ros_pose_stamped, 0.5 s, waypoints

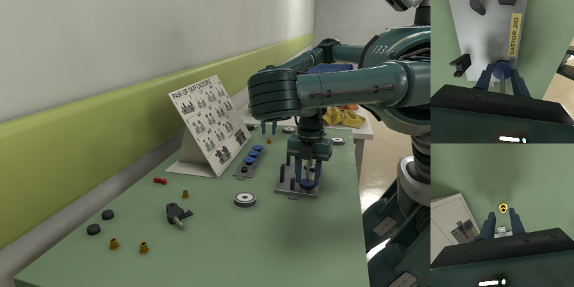R 451 -260 901, 0 -1 -100, -100 -1 0, 30. L 267 107 885, 0 0 -100, -99 17 0, 40. Base. Camera 213 946 1290, 34 -88 -34, -94 -35 -4
right_pose: {position: {x: 0.4506, y: -0.2596, z: 0.9014}, orientation: {x: 0.709, y: -0.705, z: 0.003, w: 0.003}}
right_gripper: {position: 0.0300}
left_pose: {position: {x: 0.2672, y: 0.1066, z: 0.8847}, orientation: {x: 0.646, y: -0.764, z: 0.000, w: 0.001}}
left_gripper: {position: 0.0401}
base: {forward: 0.0000, left: 0.0000, turn_left: 0.000}

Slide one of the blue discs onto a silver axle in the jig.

right_pose: {position: {x: 0.4506, y: -0.2596, z: 0.9009}, orientation: {x: 0.709, y: -0.705, z: 0.003, w: 0.003}}
left_pose: {position: {x: 0.2673, y: 0.1066, z: 0.8837}, orientation: {x: 0.646, y: -0.764, z: -0.001, w: 0.001}}
left_gripper: {position: 0.0501}
base: {forward: -0.0002, left: -0.0001, turn_left: 0.000}
